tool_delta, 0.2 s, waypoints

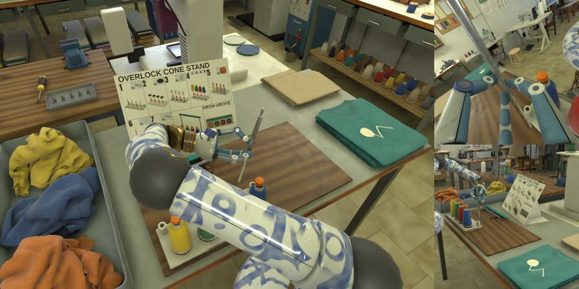R 81 526 512, 98 18 -6, -18 82 -54, 22, tips 0 -24 147, 7 5 146, -23 9 147. Base. Camera 732, -1 70 72, 100 1 0

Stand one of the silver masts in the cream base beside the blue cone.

R511488515509513501485t500502499i490493493m503502499 B500500500
